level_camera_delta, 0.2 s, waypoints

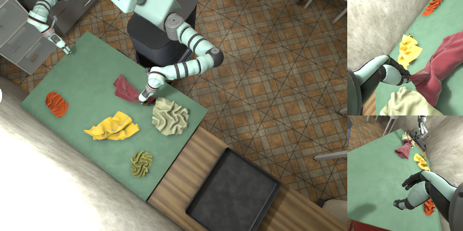R -608 1141 670, 0 100 0, 67 0 -74, 40, tips 13 13 105, 18 66 105, 3 66 105. L -161 1143 372, 0 100 0, 70 0 71, 0, tips 10 -37 104, 18 -37 104, 4 -37 105. Base. Camera 1245, -1 97 25, 100 1 0

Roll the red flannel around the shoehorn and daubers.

R500500500500500500499t500500500i500500500m500501500 L515491489500500500500t508467480i496520487m501510493
